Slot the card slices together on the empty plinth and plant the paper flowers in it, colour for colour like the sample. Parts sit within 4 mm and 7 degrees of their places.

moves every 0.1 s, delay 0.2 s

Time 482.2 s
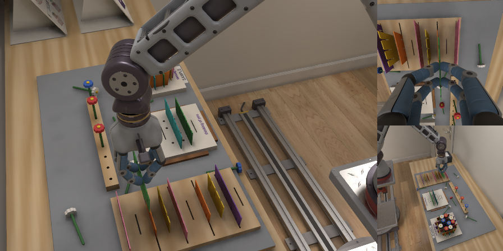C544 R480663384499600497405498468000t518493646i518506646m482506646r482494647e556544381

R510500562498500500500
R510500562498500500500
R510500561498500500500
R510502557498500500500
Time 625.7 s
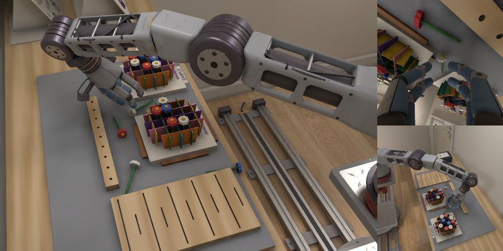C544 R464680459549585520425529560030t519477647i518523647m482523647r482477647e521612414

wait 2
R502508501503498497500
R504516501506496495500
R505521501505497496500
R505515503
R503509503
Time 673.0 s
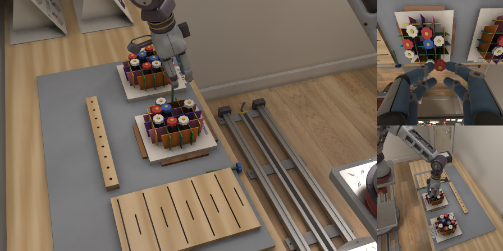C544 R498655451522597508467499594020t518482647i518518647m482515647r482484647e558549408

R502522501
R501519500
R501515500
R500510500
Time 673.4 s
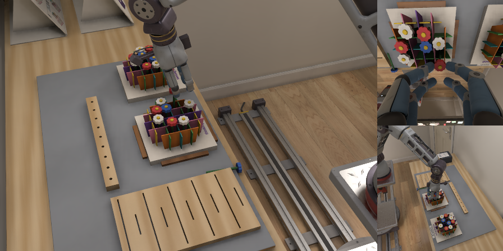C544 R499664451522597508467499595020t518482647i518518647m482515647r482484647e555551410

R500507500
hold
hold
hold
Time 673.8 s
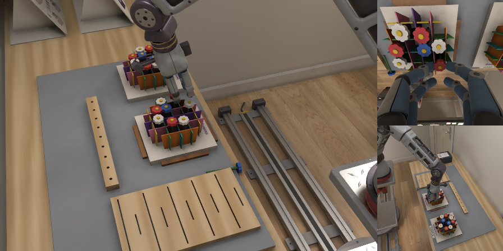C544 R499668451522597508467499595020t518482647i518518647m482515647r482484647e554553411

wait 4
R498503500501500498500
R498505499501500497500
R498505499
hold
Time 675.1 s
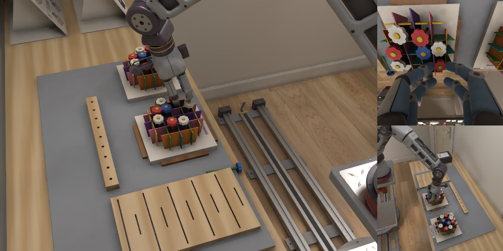C544 R498669451524597509467499594020t518482647i518518647m482515647r482484647e552555411

Rm500501500r500499500
Rt500498500i500501500m500502500r500498500
Ri500502500
Rt500497500i500503500m500504500r500496500
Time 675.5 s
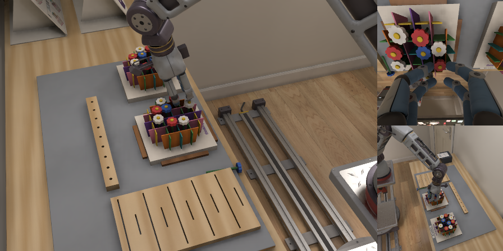C544 R498669451524597509467499594022t518481647i518519647m482515647r482484647e552555411

Rt500497500i500503500m500506500r500495500
hold
Rr500497500
hold
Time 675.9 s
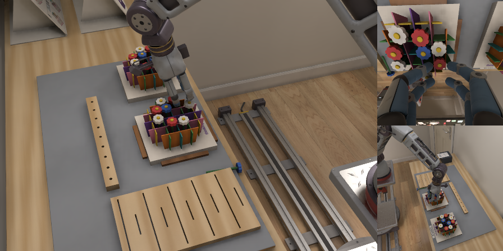C544 R498669451524597509467499594028t518478647i518522647m482520647r482480647e552555411

Rm500501500
hold
hold
hold
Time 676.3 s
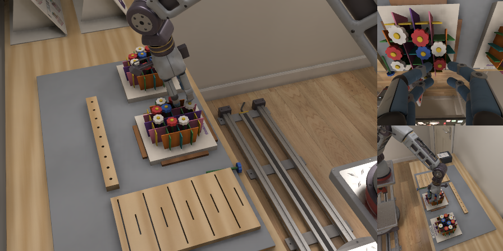C544 R498669451524597509467499594029t518478647i518523647m482522647r482478647e552555411

hold
hold
hold
hold
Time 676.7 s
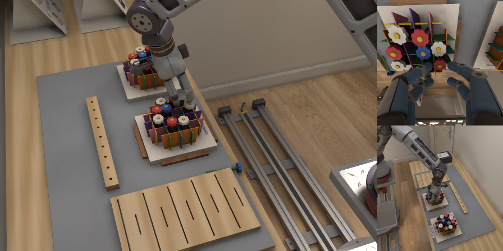C544 R498669451524597509467499594029t518478647i518523647m482522647r482478647e552555411

hold
hold
R500492500
R500483500
R500475500
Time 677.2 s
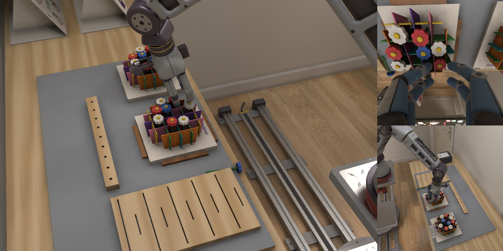C544 R498669451524597509467499594029t518478647i518523647m482522647r482478647e552555411

R500474500
R500477500
R500485500
R500493500
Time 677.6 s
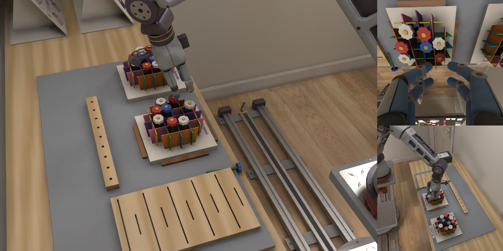C544 R498661451524597509467499595029t518478647i518523647m482522647r482478647e555551409

R500497500
hold
hold
hold
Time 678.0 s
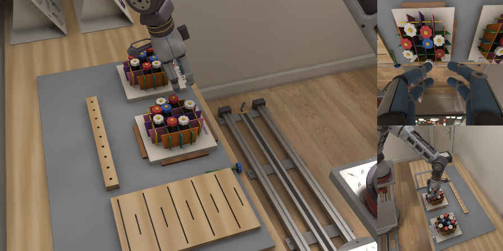C544 R498657451524597509467499594029t518478647i518523647m482522647r482478647e556550408

B500504500
B500516500
B500533500
B500548500
B500555500
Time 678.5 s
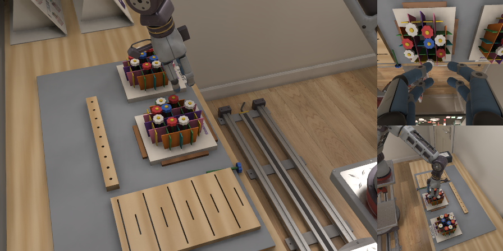C544 R499657449524597509467499595029t518478647i518523647m482522647r482478647e557550407

B500554499
B500545499
B500530499
B500513500
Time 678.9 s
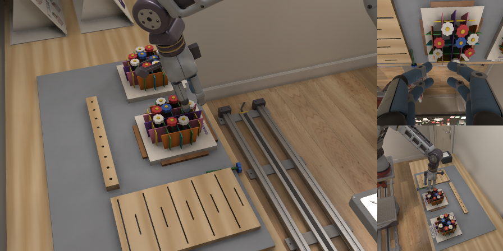C544 R505657430524597509467499595029t518478647i518523647m482522647r482478647e564550387

hold
hold
hold
hold
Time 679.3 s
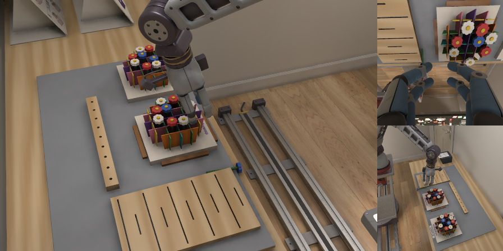C544 R508657422524597509467499595029t518478647i518523647m482522647r482478647e566550380

hold
R502502499498507501500t500499500i500501500m500502500r500498500
R505504499495516503500
R510507499491527504500t500499500
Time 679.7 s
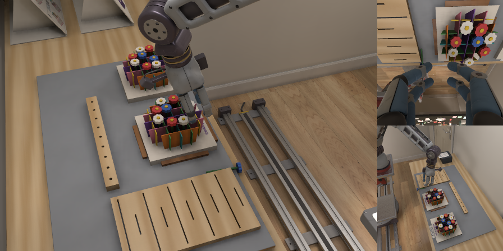C544 R508657423524597509468499595029t518477647i518523647m482522647r482478647e566550380

R513509497488535505500
R514510496487541504500
R515510496486544503500
R515511496486546502500
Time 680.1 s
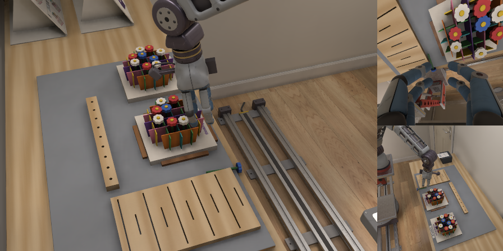C544 R512660421518598487507512599031t518476647i518523647m482524647r482476647e568550385

R516511496486547500500
R515511495487546498500
R515512496487546497500
R515511495486546496500
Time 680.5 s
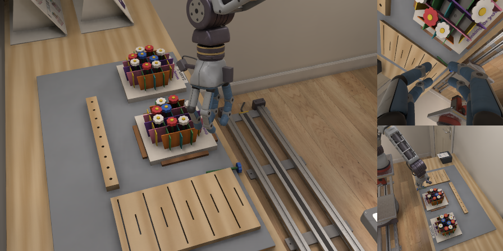C544 R517664418500593462564529571031t518476647i518524647m482524647r482476647e574550393

R515511495486546495500
R515511494486545494500
R515511494485545493500
R515510494485545493500
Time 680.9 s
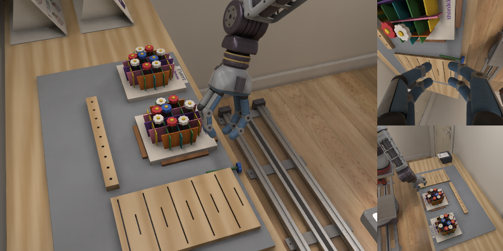C544 R523668416478585453594532513031t518476647i518524647m482524647r482476647e581548398

R514510494485544492500
R514510494484544492500
R513510494483544491500
R512510494483544491500
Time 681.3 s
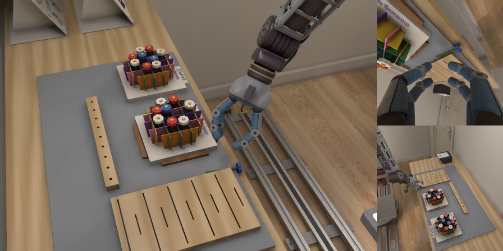C544 R528672414457579456584518449031t518476647i518524647m482524647r482476647e588546399

R510510494483542491500
R510511495485537492500
R509513496488530494500
R507515497493517496500
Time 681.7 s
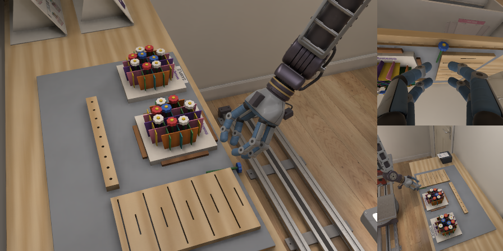C544 R532677412443576468540492409031t518476647i518524647m482524647r482476647e592544399

R504516498
R502511499500501500500
hold
hold
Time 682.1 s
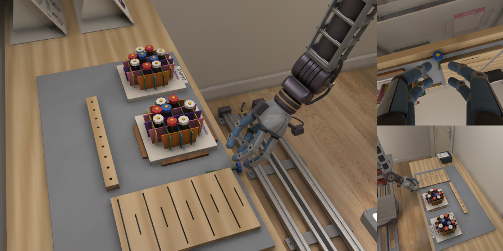C544 R535682411440576474520482404031t518476647i518524647m482524647r482476647e591546401

hold
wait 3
R497507500501499499500
R494515499
R493518498
